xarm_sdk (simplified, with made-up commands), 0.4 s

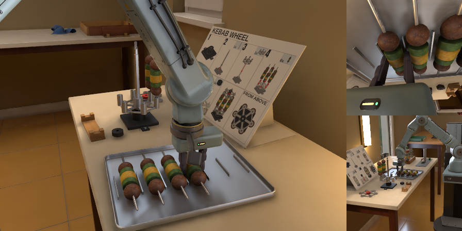R 168 -477 27, 0 0 -100, 10 100 0, 32. Base. Camera -280 -243 390, 83 -37 -42, -41 -91 1
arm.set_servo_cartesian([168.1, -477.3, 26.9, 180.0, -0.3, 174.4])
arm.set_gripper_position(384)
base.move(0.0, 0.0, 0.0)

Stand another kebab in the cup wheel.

arm.set_servo_cartesian([168.8, -478.0, 35.9, 180.1, -0.2, 174.4])
arm.set_gripper_position(0)
base.move(-0.1, 0.0, 0.0)
